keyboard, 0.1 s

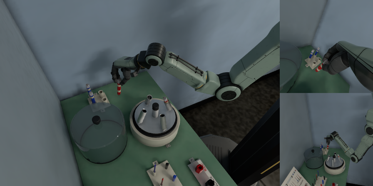R -107 628 622, -24 97 -2, -75 -17 64, 7, tips 20 44 148, 30 72 150, 8 68 150, -13 52 67. Base. Camera 1669, -1 76 65, 100 2 0

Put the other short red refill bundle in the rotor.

> d22 r7 s16 k1 e1 j2 x7 thumb -1 0 1
